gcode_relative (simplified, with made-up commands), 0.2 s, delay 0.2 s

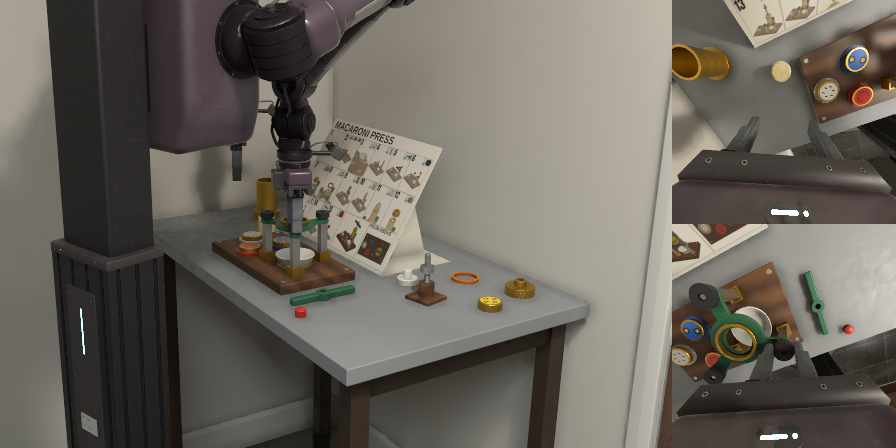R 300 -46 133, 1 0 -100, -58 -82 0, 29. L 456 282 161, 0 0 -100, -71 -71 0, 70. Base. Camera -910 -1163 630, 74 61 -29, 64 -76 2

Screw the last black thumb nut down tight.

T1 G91 G1 X0.0 Y0.1 Z0.0 A-0.2 B-0.1 C-21.9 S0.1
